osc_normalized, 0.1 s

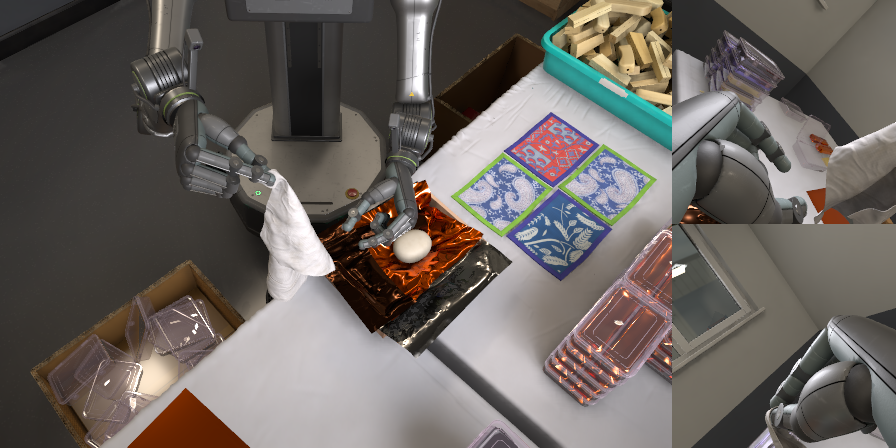R 858 -18 1224, 37 90 -23, 92 -32 24, 0, tips 13 48 149, 20 60 149, 7 54 74, -12 51 67, -26 50 60. L 774 127 949, 58 -79 -22, -81 -59 0, 16, tips 18 -32 148, 18 -79 149, 7 -52 89, -12 -48 79, -25 -46 71. Camera 1337 61 1842, -55 2 -84, 1 100 2

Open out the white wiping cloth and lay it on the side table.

[0.000, 0.000, 0.000, 0.000, 0.000, 0.000, 1.00, 0.000, 0.000, 0.000, 0.000, 0.000, 0.000, 0.000, 0.000, 0.000, 0.000, 0.000, 0.000, 0.000, 0.000, 0.000, 0.000, 0.000, 0.000, 0.000, 0.000, 0.000, 0.72, 0.000, 0.000, 0.000, 0.000, 0.000, 0.000, 0.000, 0.000, 0.000, 0.000, 0.000, 0.000, 0.000, 0.000, 0.000]
